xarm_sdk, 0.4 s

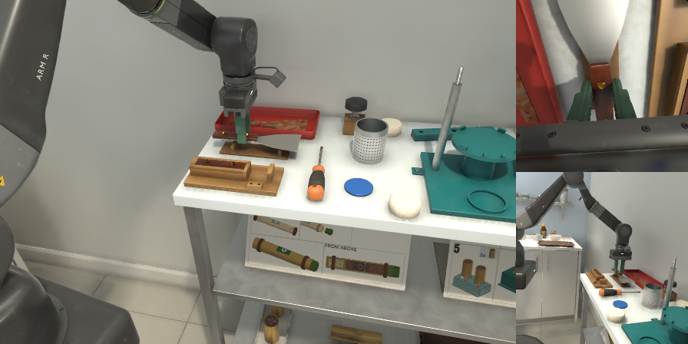R 643 -89 44, 0 0 -100, -99 -16 0, 24. Base. Camera -61 -446 492, 74 34 -58, 39 -92 -5
arm.set_servo_cartesian([642.6, -88.6, 44.3, 180.0, 0.2, -80.6])
arm.set_gripper_position(183)
base.move(0.0, 0.0, 0.0)

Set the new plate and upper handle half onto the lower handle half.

arm.set_servo_cartesian([587.2, -98.0, 74.9, 180.1, 0.1, -80.6])
arm.set_gripper_position(0)
base.move(-0.2, 0.0, 0.0)
